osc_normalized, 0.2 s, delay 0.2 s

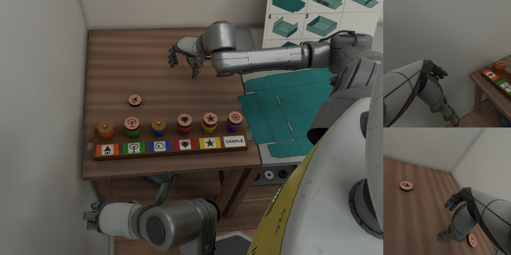R 519 -460 848, -1 0 -100, 98 -22 -1, 67, tips 12 10 134, 26 93 136, 7 93 136, -11 44 71. L 410 46 926, 19 -29 -94, -86 -51 -2, 104, tips 9 10 133, 25 -112 135, 6 -113 135, -11 -113 131. Base. Camera 202 209 1718, 19 -48 -86, -88 -47 7

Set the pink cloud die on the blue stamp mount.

[-0.025, -0.272, -0.049, 0.010, 0.000, -0.052, -0.30, 0.000, 0.000, 0.000, 0.000, 0.000, 0.000, 0.000, 0.000, 0.000, 0.000, 0.000, 0.000, 0.000, 0.000, 0.000, 0.000, 0.000, 0.000, -1.00, 0.000, 0.000, 0.000, 0.000, 0.000, 0.000, 0.000, 0.000, 0.000, 0.000, 0.000, 0.000, 0.000, 0.000, 0.000]
